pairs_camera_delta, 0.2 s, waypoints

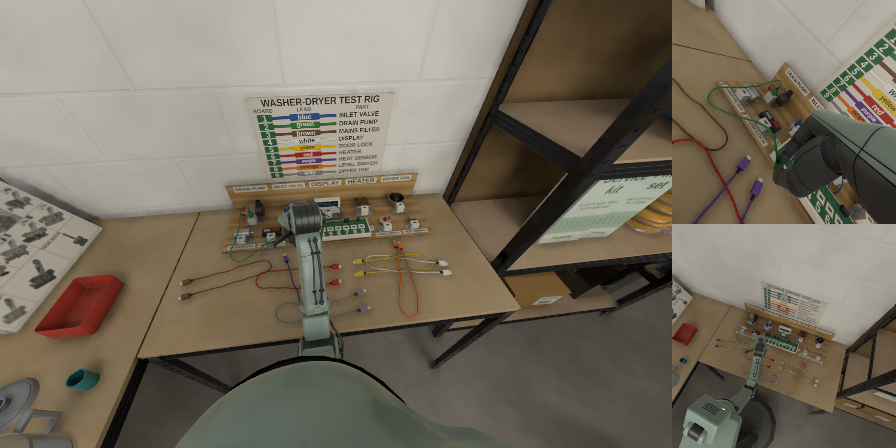R -143 58 773, 3 63 77, -49 -67 56, 0, tips 19 43 148, 21 72 150, 9 54 76, -13 52 67. Base. Head -17 46. Camera 1516, 0 -70 -72

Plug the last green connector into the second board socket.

position x=+4 y=-3 z=+4 rotation rx=-2.5 ry=+9.0 rz=+15.6 grip=-1 thumb thumb_x=+3 thumb_y=+23 thumb_z=-9 index index_x=+4 index_y=-25 index_z=-10 middle middle_x=+0 middle_y=+0 middle_z=+1 ring ring_x=+0 ring_y=+0 ring_z=+0 | base forward=+0 left=+0 turn_left=+0.0
